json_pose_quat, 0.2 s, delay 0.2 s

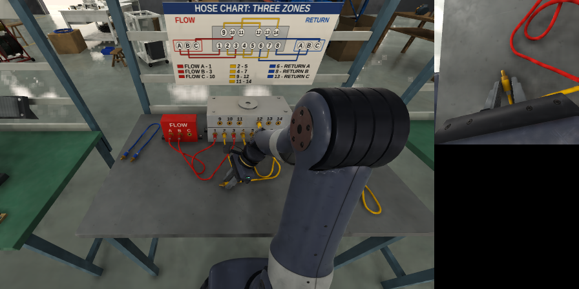R 406 111 16, -10 48 -87, 98 19 -1, 24. Base. Head 0 44. Camera 23 153 585, 72 0 -69, 0 -100 0
{"arm": {"position": [0.406, 0.111, 0.016], "rotation": [0.199, -0.617, -0.745, -0.156], "gripper": 0.024}, "base": [0.000, 0.000, 0.000], "head": [-0.002, 0.762]}

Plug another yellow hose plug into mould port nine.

{"arm": {"gripper": 0.000}, "head": [-0.004, 0.763]}
